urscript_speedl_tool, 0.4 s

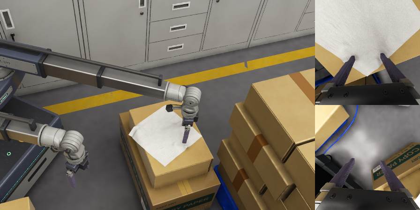R -227 1210 627, 0 100 0, 42 0 91, 80. L 193 1210 850, 0 100 0, 2 0 100, 80. Camera 1608, 5 77 64, 100 -6 0

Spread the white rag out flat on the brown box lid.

speedl(in_tool([0.000, 0.000, 0.000, 0.00, 0.00, 0.00]), a=5) # right
rq_move(0) # right
speedl(in_tool([-0.031, -0.026, 0.000, 0.00, 0.00, 0.58]), a=5) # left
rq_move(0) # left
